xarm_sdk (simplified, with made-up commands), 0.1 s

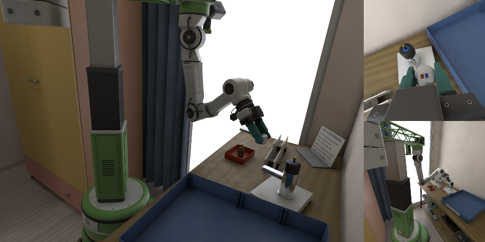R 547 -436 255, 39 -58 -72, -83 -56 0, 41. Base. Camera 129 -1162 582, 14 93 -34, 99 -13 5
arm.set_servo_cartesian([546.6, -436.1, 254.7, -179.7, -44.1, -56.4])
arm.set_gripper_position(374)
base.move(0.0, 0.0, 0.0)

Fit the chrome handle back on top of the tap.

arm.set_servo_cartesian([589.0, -457.9, 268.8, -179.7, -44.0, -55.9])
arm.set_gripper_position(284)
base.move(0.0, -0.1, 0.0)
